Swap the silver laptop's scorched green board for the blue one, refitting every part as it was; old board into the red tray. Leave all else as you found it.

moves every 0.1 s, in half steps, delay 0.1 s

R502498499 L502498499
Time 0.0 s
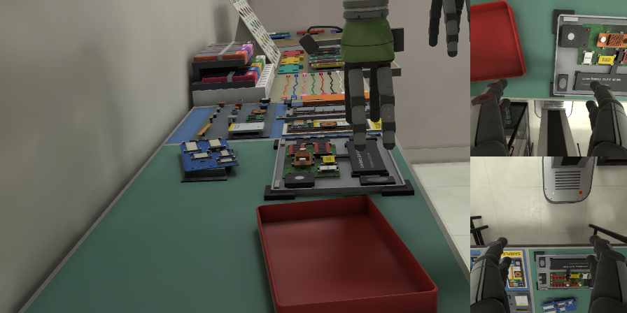C515 R593527515500600500490500400126t518426647i518574647m482574647r482426647e665492512 L543546456500600500510500600126t518574647i518426647m482426647r482574647e614498428

B503498500
B511491500
B521483500
B531475500
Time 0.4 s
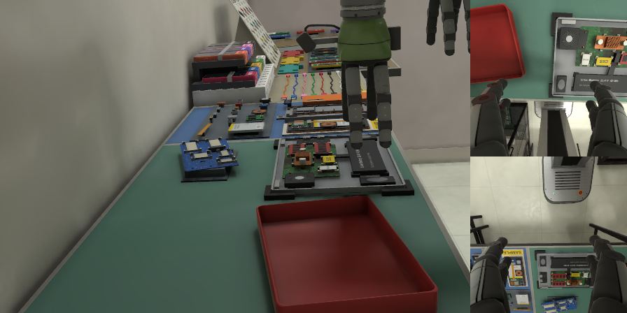C515 R591526517500600500490500400126t518426647i518574647m482574647r482426647e663492514 L541545458500600501510500600126t518574647i518426647m482426647r482574647e612498430

B539468500
B545463500
B548461500
B548461500
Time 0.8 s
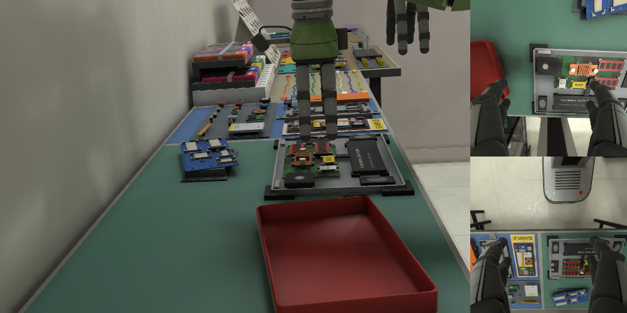C515 R574527534500600500490500400126t518426647i518574647m482574647r482426647e649492528 L525546475500600500510500600126t518574647i518426647m482426647r482574647e597498445

B547462500
B542465500
B536471500
B528477500
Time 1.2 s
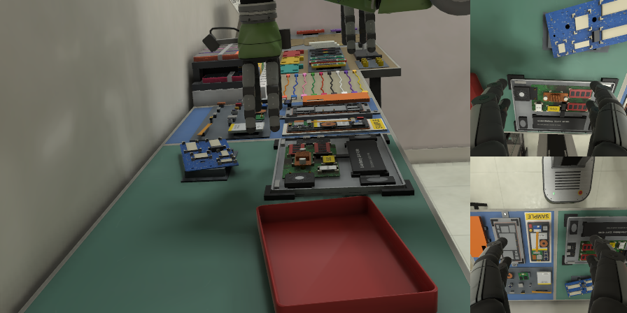C515 R556527552500600499490499400126t518426647i518574647m482574647r482426647e630492547 L506546493501600500510500600126t518574647i518426647m482426647r482574647e579498463

B518485500
B508494500
R508496492
hold
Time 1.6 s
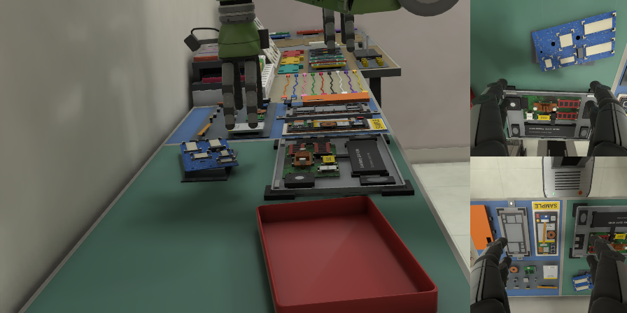C515 R550527558500600499490499400126t518426647i518574647m482574647r482426647e623492555 L500546499501600500510500600126t518574647i518426647m482426647r482574647e571498471

hold
hold
hold
hold
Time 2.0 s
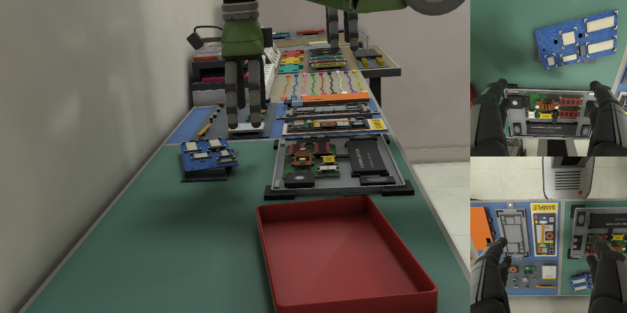C515 R551527557500600500490500400126t518426647i518574647m482574647r482426647e623492554 L501546498500600500510500600126t518574647i518426647m482426647r482574647e571498470

hold
hold
hold
hold
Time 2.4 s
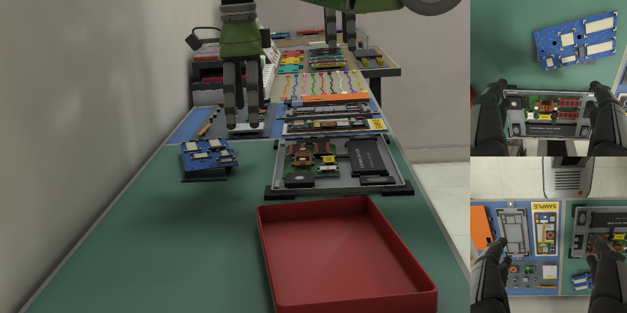C515 R550527557500600500490500400126t518426647i518574647m482574647r482426647e622492554 L501546498500600500510500600126t518574647i518426647m482426647r482574647e571498470

R500504500 L500498500
R500510500e498512501 L500498500e496504502
R500518500e500520500 Le496512500
R502524499e497526499 Le496516500
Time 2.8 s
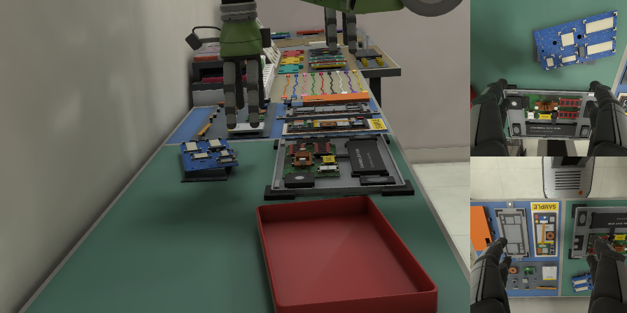C515 R550529557500600500490500400126t518426647i518574647m482574647r482426647e622493554 L501546498500600500510500600126t518574647i518426647m482426647r482574647e571498470

R502530499e497532499 L502496499e494512501
R502534499e500534500 Le494510501
R502532499e500532500 Le494510501
R502524499e500526500 Le496510500
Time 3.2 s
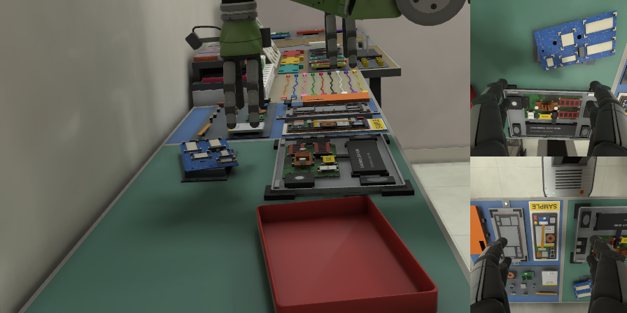C515 R550536557500600500490500400126t518426647i518574647m482574647r482426647e622500554 L501546498500600500510500600126t518574647i518426647m482426647r482574647e570501471

R502518499e500520500 Le496508500
R502514499e500514500 Le496506500
R504510498e500512500 Le496504502
R504508498e497510499 Le498502501
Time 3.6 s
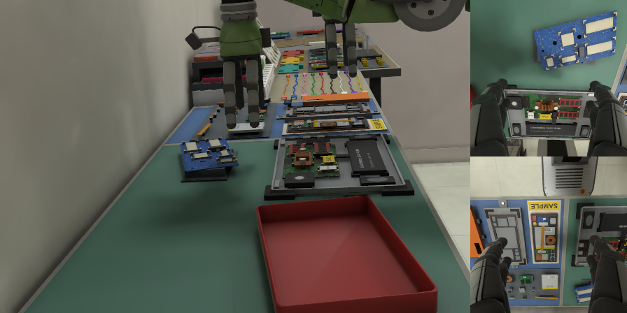C515 R550540557500600500490500400126t518426647i518574647m482574647r482426647e622504554 L501546498500600500510500600126t518574647i518426647m482426647r482574647e570503471

R502506499e497506499 Le498502501
R502504499e497504499 Le497502499
R502502499e497504499 L502500499e497502499
R502502499e497504499 Le497502499
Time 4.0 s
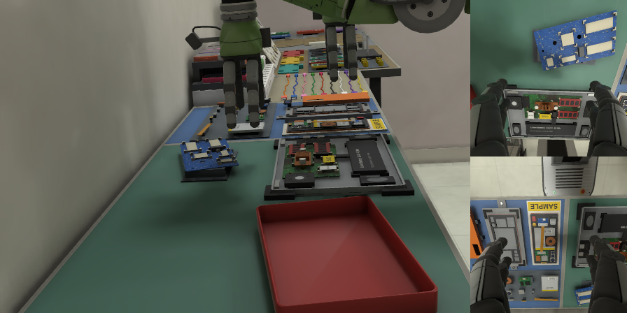C515 R551541557500600500490500400126t518426647i518574647m482574647r482426647e622506554 L501546498500600500510500600126t518574647i518426647m482426647r482574647e570504471

R502502499
hold
hold
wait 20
R499500498500496500500t500504500i500496500m500496500r500504500 L506500499500496500500t500495500i500505500m500505500r500495500
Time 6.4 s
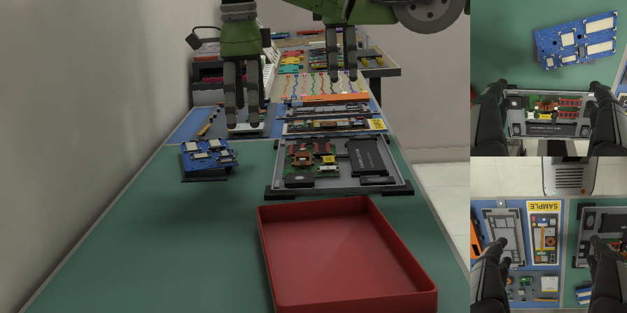C515 R550541557500600500490500400126t518426647i518574647m482574647r482426647e622507554 L501546498500600500510500600126t518574647i518426647m482426647r482574647e570504471

R495502498500490500500t500510500i500490500m500490500r500510500 L513502499500490500500t500490500i500510500m500510500r500490500
R487504499500482500500t500512500i500489500m500489500r500511500 L522504499500482500500t500488500i500512500m500512500r500488500
R482506499500476500500t500510500i500489500m500489500r500511500 L530506500500476500500t500490500i500511500m500511500r500489500
R477508497500468500500t500507500i500489500m500489500r500511500 L537508499500470500500t500493500i500511500m500511500r500489500
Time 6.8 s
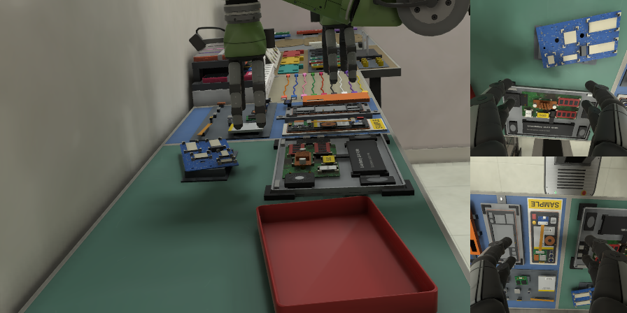C515 R549542557500600500498500400113t518436647i518564647m482564647r482436647e621507555 L503546498500600500502500600113t518564647i518436647m482436647r482564647e571505471

R473508498501464502500t500505500i500489500m500489500r500511500 L540508498500464500500t500495500i500511500m500511500r500489500e531510491
R473510498501464502500t500505500i500489500m500489500r500511500 L541510500500462500500t500495500i500511500m500511500r500489500e533508490
R472510497500464500500t500506499i500489499m500489499r500511499 L542510501500462500500t500494500i500511500m500511500r500489500e535506489
R472510497500462500500t500507500i500489495m500489495r500511495 L544510501500464500500t500493500i500511500m500511500r500489500e533510490
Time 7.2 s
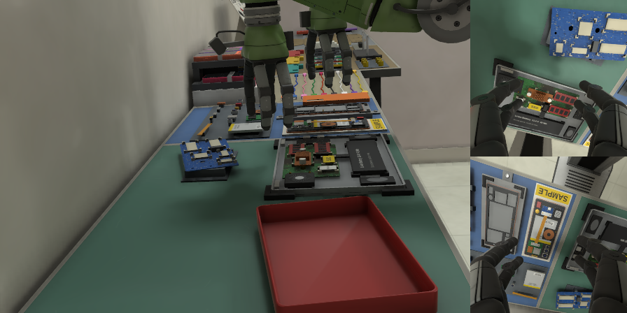C515 R543544557500600500523500403091t518444647i518551647m482551647r482449647e616507555 L511548498500600500477500597091t518556647i518449647m482449647r482551647e579508469

R473510498499462503500t500508500i500488490m500488490r500512490 L543510499500464500500t500492500i500511500m500511500r500489500e533512490
R473510498499464503500t500509498i500487485m500487485r500513485 L543512499500462500500t500491500i500505500m500505500r500495500e534506488
R473508498501464502500t500509495i500489489m500489489r500511489 L541510500500462500500t500491500i500504500m500504500r500496500
R473508498501462502500t500509491i500490493m500490493r500510493 L541510500500464500500t500491500
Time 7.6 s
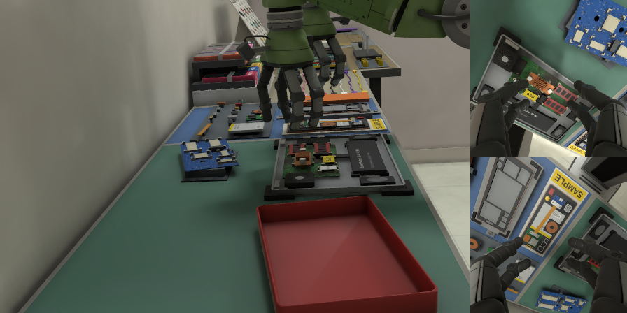C515 R537547557500600499549499413065t518454646i518535637m482535637r482465637e610507555 L520551498500600500451500587069t518546647i518461647m482461647r482539647e587510466

R473510498500462500500t500509488i500498498m500498498r500502498 L544512501501464497500t500499500i500508499m500508499r500492499
R471510497500464500500t500511489i500496499m500496499r500504499 L544510501501462497500t500490498i500521496m500521496r500479496
R471510497501464502500t500509493i500497500m500497500r500503500 L543510499500462500500t500496499i500504499m500504499r500496499
R473508498501462502500t500508497 L541510500500464500500t500499500i500493501m500493501r500507501
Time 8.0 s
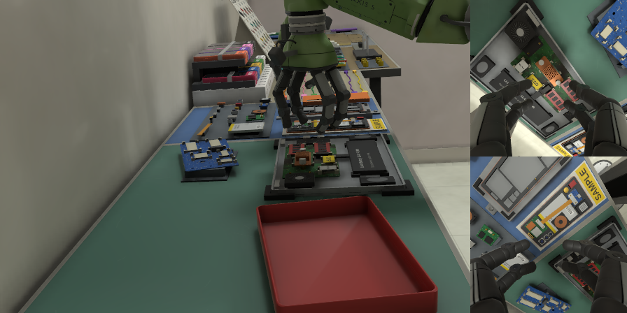C515 R530549556501600500572499430044t518467634i518527631m482527631r482473631e604507555 L529553498500600500429500570053t518538647i518470646m482470646r482530646e594513463

R473508498501462502500t500498502i500496499m500496499r500504499 L541510500499464498500
R473510498500464500500t500505497i500488495m500488495r500512495 L541510500499464498500
R472510497498464501500t500501499i500499500m500499500r500501500 L544512501500464500500
R471508497499462503500t500507497i500494498m500494498r500506498 L538510501500468500500
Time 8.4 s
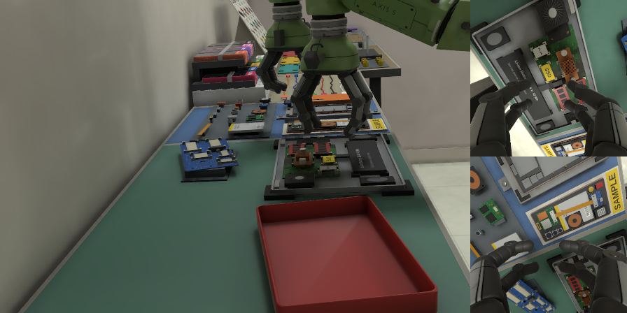C515 R524551556501600500588499453033t518472632i518521629m482521629r482479629e598506555 L538556498500600500412500548057t518537647i518464647m482464647r482536647e600517460

R473508498501462502500t500501501i500506503m500506503r500494503 L535508500500472500500
R476508500501466502500i500505502m500505502r500495502 L534510498500472500500
R480508498501472502500 L535514500502470499500
R487506499500480500500 L529514501501474497500
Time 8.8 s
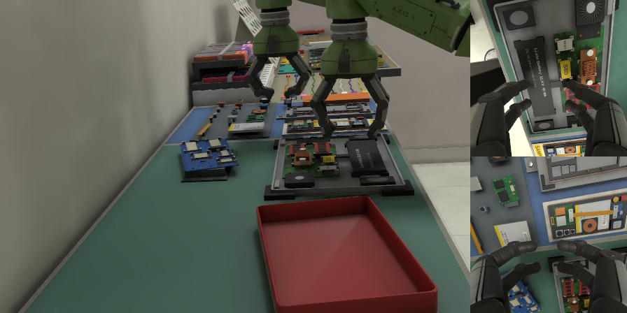C515 R517554556500600500598500479029t518477630i518522630m482522630r482478630e593506555 L545558498499600500404499526058t518537647i518463647m482463647r482537647e606520457

R493502499500488500500 L518512501499480498500
L511512500500488500500
R500498500 L508512499
L506508499
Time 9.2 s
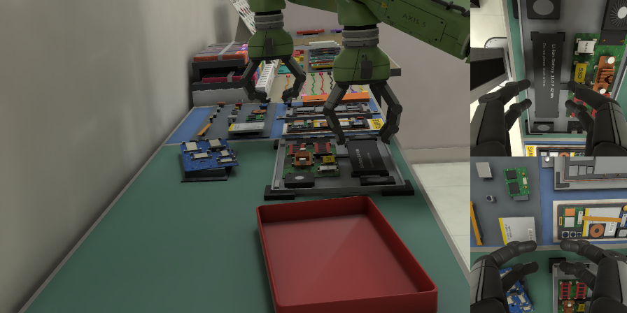C515 R515555556501600500599499489032t518476631i518524631m482524631r482476631e591505555 L550561499500600500401500511058t518537647i518463647m482463647r482537647e609522455

hold
L500500500
hold
hold
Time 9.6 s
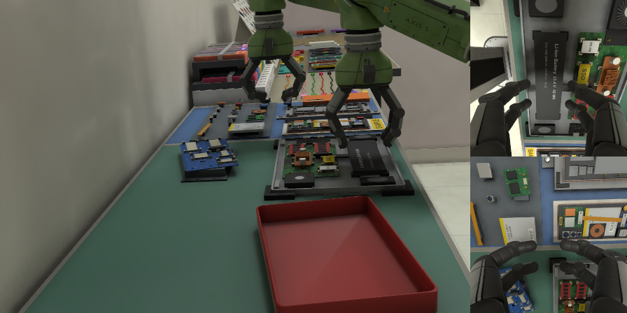C515 R515554556500600500599500489032t518476631i518524631m482524631r482476631e591505555 L550562499500600500401500511058t518537647i518463647m482463647r482537647e609523455

hold
L504498498
R504498498
hold
hold
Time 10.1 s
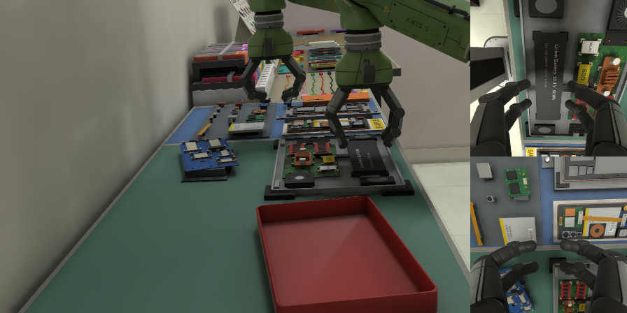C515 R515554556500600500599500489032t518476631i518524631m482524631r482476631e591505555 L550562498500600500401500511058t518537647i518463647m482463647r482537647e609523455

hold
L500512500
L500524500
L500528500
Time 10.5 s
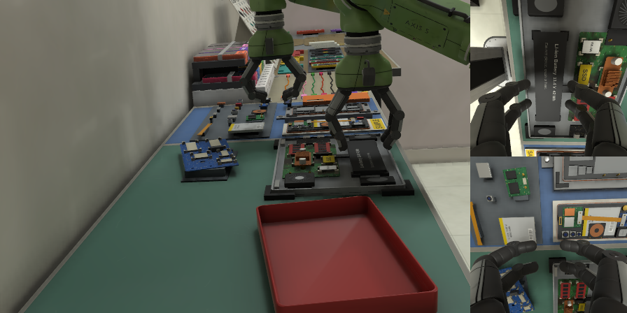C515 R515554555500600500599500489032t518476631i518524631m482524631r482476631e591505555 L550564498500600500401500511058t518537647i518463647m482463647r482537647e609523455

L502522499
L503512501
hold
hold
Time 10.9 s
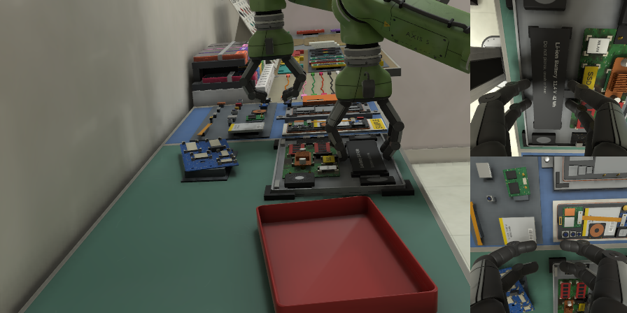C515 R515554555500600500599500489032t518476631i518524631m482524631r482476631e591505555 L550568499500600500401500511058t518537647i518463647m482463647r482537647e610525454

hold
Lt500495500i500505500m500505500r500495500
hold
Lt500495500i500505500m500505500r500495500
Lt500495500i500505500m500505500r500495500
Lt500498499i500504499m500504499r500496499
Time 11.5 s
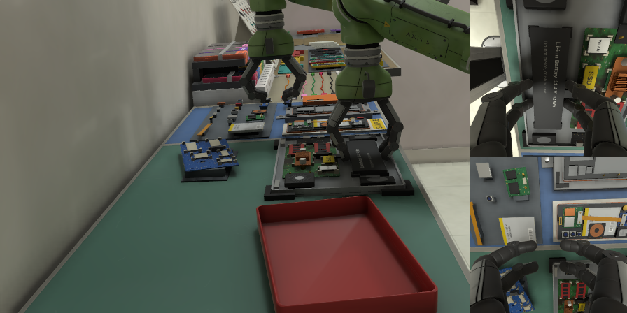C515 R515554555500600500599500489032t518476631i518524631m482524631r482476631e591505555 L550568499500600500401500511049t518532647i518467647m482467647r482533647e610525454

Lt500493498i500511497m500511497r500489497
Lt500487497i500519495m500519495r500481495
Lt500485496i500521494m500521494r500479494
Li500520495
L502496499r500480495
hold
L502496499
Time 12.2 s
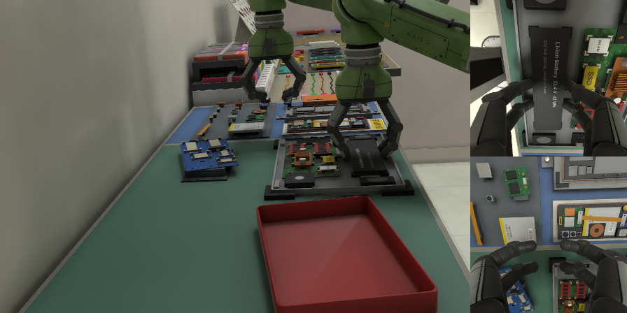C515 R515554555500600500599500489032t518476631i518524631m482524631r482476631e591505555 L550568499500600500401500511047t518531646i518469646m482469646r482531646e610525454

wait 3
L502496499
L502494499
L502486499
L499476498
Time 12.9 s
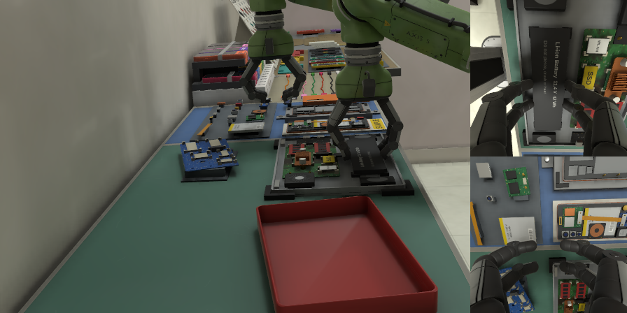C515 R515554555500600500599500489032t518476631i518524631m482524631r482476631e591505555 L550567498500600500401500511047t518531646i518469646m482469646r482531646e610525454

L491464489
L477458477
L455468456
L434484437
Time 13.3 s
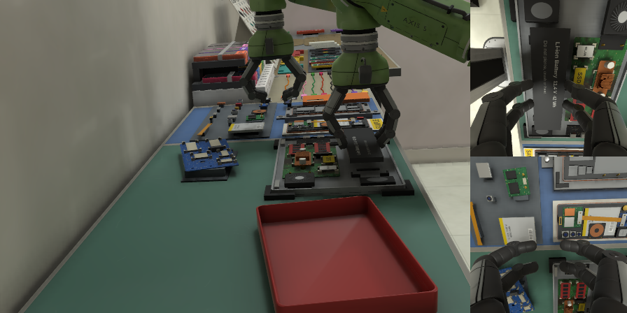C515 R515554555500600500599500489032t518476631i518524631m482524631r482476631e591505555 L548561496500600501401500511047t518531646i518469646m482469646r482531646e609522455

L423494427
L417496423
L416498421
L418498420
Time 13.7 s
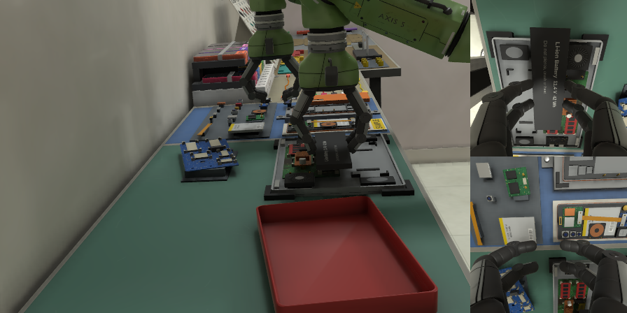C515 R515554555500600500599500489032t518476631i518524631m482524631r482476631e591505555 L531559481501600501401500511047t518531646i518469646m482469646r482531646e601520458

L418496422
L417496423
L417496423
L416496421
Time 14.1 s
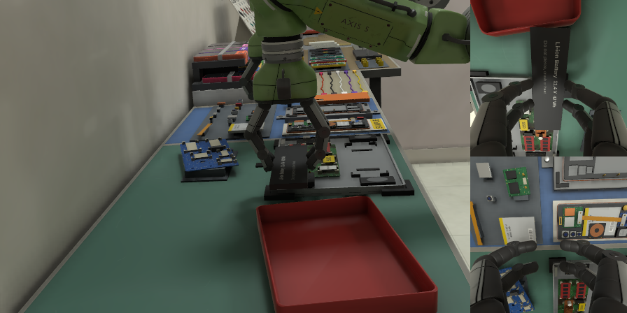C515 R515554555500600500599500489032t518476631i518524631m482524631r482476631e591505555 L513559464501600501401501511047t518531646i518469646m482469646r482531646e587517458

L416496421
L417496423
L417496423
Re498502501 L417496425e423454468
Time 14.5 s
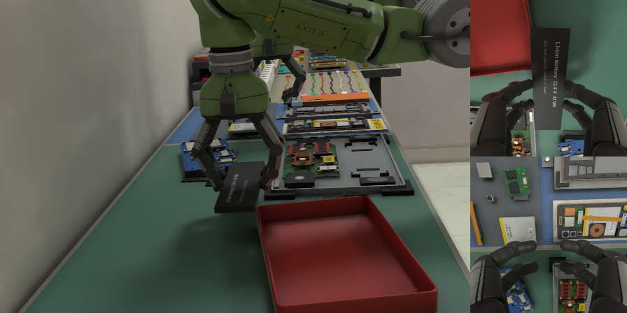C515 R515554555500600500599500489032t518476631i518524631m482524631r482476631e591505555 L495559447501600501401501511047t518531646i518469646m482469646r482531646e570513453

L432508438e435462471
L447520453
L471538473
L486542488
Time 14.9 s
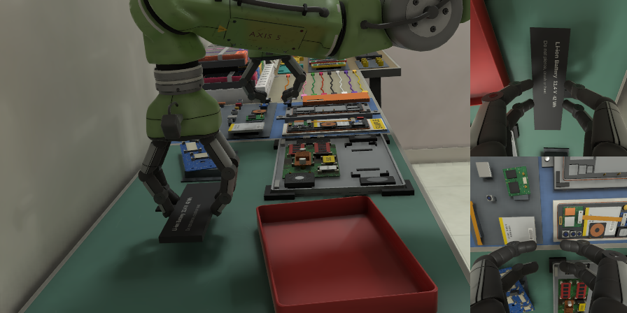C515 R515555555500600500599500489032t518476631i518524631m482524631r482476631e591506555 L480562433501600501401501511047t518531646i518469646m482469646r482531646e555506447

L496538502
L498520505
L500506504
L501500502
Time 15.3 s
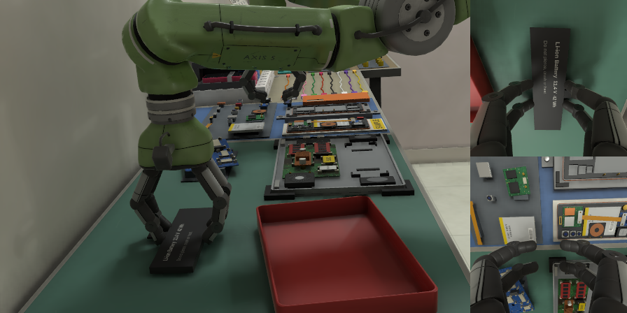C515 R515554555500600500599500489032t518476631i518524631m482524631r482476631e591506555 L478570432500600501401500511047t518531646i518469646m482469646r482531646e554507446

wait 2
Lt500493499i500511498m500510498r500490498
L503498501t500501500i500501500m500501500r500499500
Li500499500m500499500r500501500
L503494501t500501500i500498500m500498500r500501500
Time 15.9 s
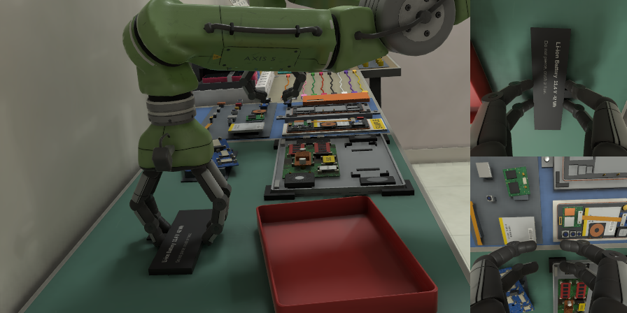C515 R515554555500600500599500489032t518476631i518524631m482524631r482476631e591506555 L478570432500600500401500511049t518533647i518468646m482468646r482533646e554508446

L503488501t500501500i500497500m500498500r500501500
L503478501t500502500m500498500r500502500
L503462501i500498500m500498500
L503450501t500502500r500502500
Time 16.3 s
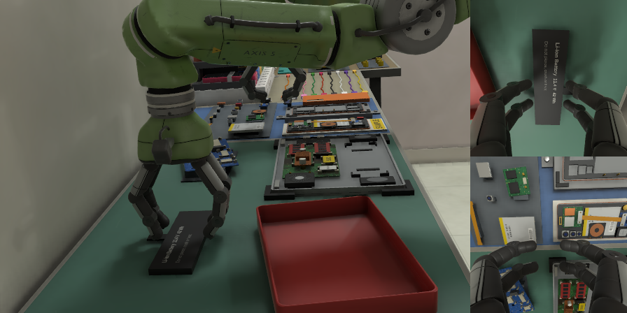C515 R515554555500600500599500489032t518476631i518524631m482524631r482476631e591506555 L478567432500600501401500511053t518534646i518465646m482466646r482534646e554507446

L503458501
L503472501i500499500m500499500
L503484501r500501500
hold
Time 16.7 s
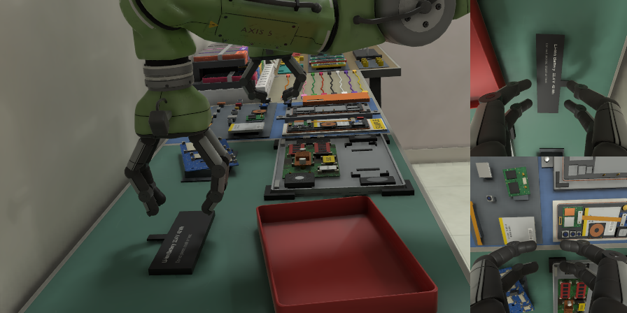C515 R515554555500600500599500489032t518476631i518524631m482524631r482476631e591506555 L478559432500600500401499511055t518536646i518465646m482465646r482535646e554505446

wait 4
L503496501
hold
hold
hold
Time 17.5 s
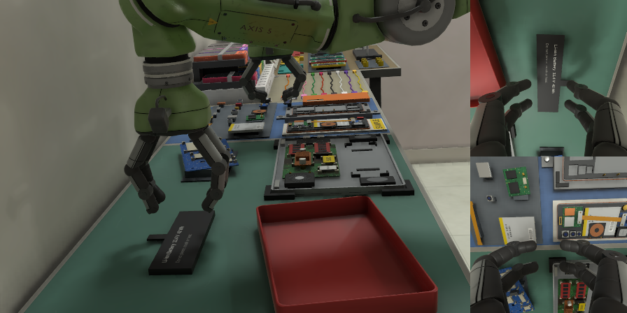C515 R515554555500600500599500489032t518476631i518524631m482524631r482476631e591506555 L478559432500600501401500511056t518536646i518464646m482464646r482536646e554504446

Lt500502501i500498501m500498501r500502501
Lt500511503i500489503m500489503r500511503
Lt500521503i500475503m500475503r500525503
Lt500531500i500468500m500468500r500531500
Lt500526497i500473497m500473497r500527497
hold
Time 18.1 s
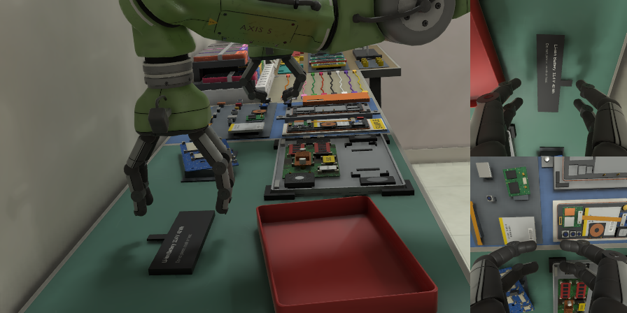C515 R515554555500600500599500489032t518476631i518524631m482524631r482476631e591506555 L478559432500600501401500511101t518558650i518441650m482441650r482559650e554504446

Lt500507498
hold
hold
hold
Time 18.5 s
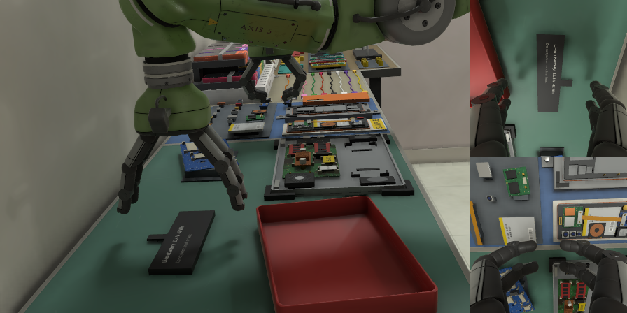C515 R515554555500600500599500489032t518476631i518524631m482524631r482476631e591506555 L478559432500600501401500511126t518574646i518426647m482426647r482574647e554504446

L510500509t500491500i500506500m500506500r500495500
L521500519t500487500i500511500m500511500r500489500
L539502535t500488500i500512500m500512500r500489500
L554502549t500492500i500511500m500511500r500489500
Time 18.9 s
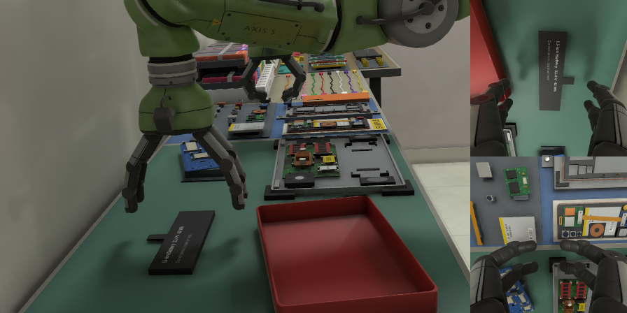C515 R515554555500600500599500489032t518476631i518524631m482524631r482476631e591506555 L480559434500600501401500511118t518566647i518432647m482432647r482568647e556506447

L568506562t500494500i500511500m500511500r500489500
L576508570t500495500i500511500m500511500r500489500
L579508573t500495500i500511500m500511500r500489500
L579508573t500494500i500511498m500511498r500489499
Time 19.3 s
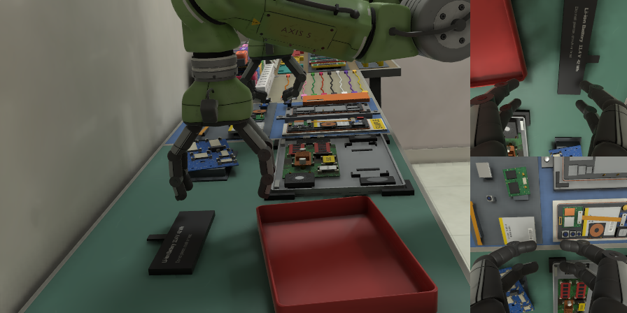C515 R515554555500600500599500489032t518476631i518524631m482524631r482476631e591506555 L493560446499600500401499511094t518557647i518447647m482447647r482554647e569512453

L579508573t500493500i500511493m500511493r500489495
L578508571t500492500i500512488m500512488r500488489
L571510563t500491497i500505493m500505493r500490486
L561512554t500491493i500504493m500504493r500496493
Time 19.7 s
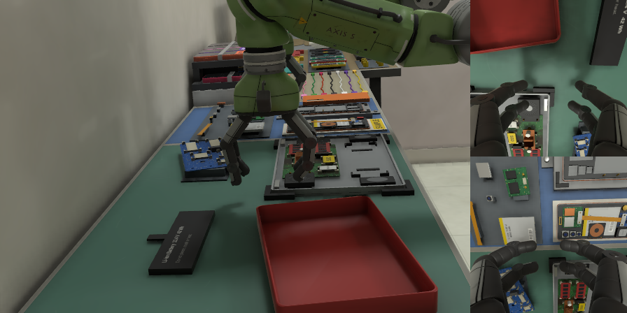C515 R515554555500600500599500489032t518476631i518524631m482524631r482476631e591506555 L510562462499600500401499511071t518548647i518462640m482462640r482539642e586517458

L540512537t500491490i500503495m500503495r500498495
L522512521
L510508509t500496494
Lt500497496
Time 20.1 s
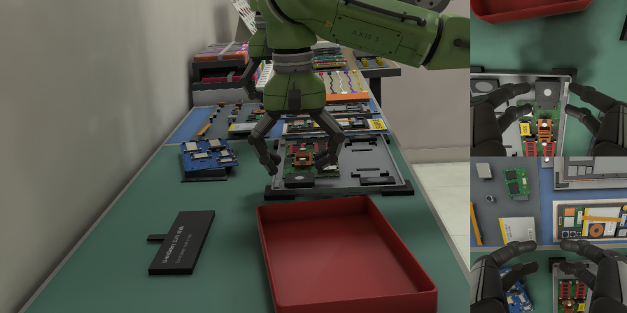C515 R515554555500600500599500489032t518476631i518524631m482524631r482476631e591506555 L519564470499600500401499511054t518537637i518467633m482467633r482533633e593519458

Lt500497499i500502499m500502499r500498499
Lt500497501i500507498m500507498r500493498
L502500499t500499499i500499500m500499500r500501500
L500512500t500500497r500502501
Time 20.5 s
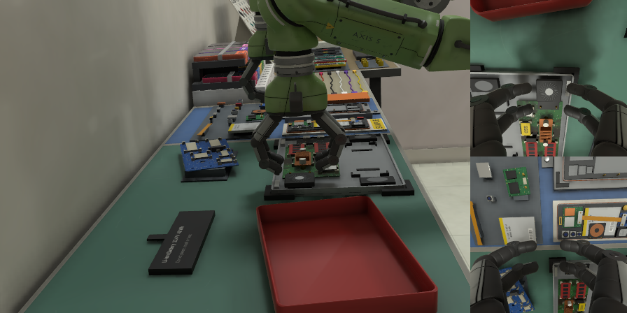C515 R515554555500600500599500489032t518476631i518524631m482524631r482476631e591506555 L519565471500600500401500511048t518533635i518469631m482469631r482531631e594519458

L500524500i500496501m500496501
L500526500
L500520500
L503512501
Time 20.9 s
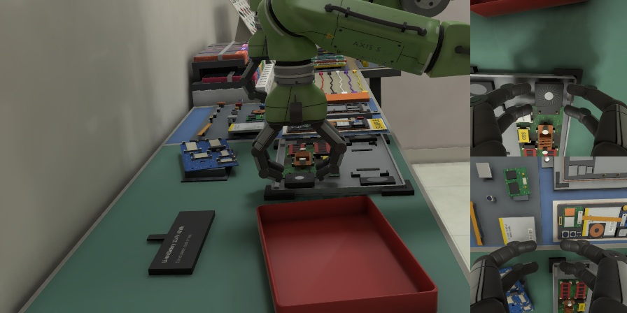C515 R515554555500600500599500489032t518476631i518524631m482524631r482476631e591506555 L519569471500600500401500511050t518533632i518467632m482467632r482532632e594521458

hold
hold
L502498499
Lt500497499i500503499m500503499r500498499
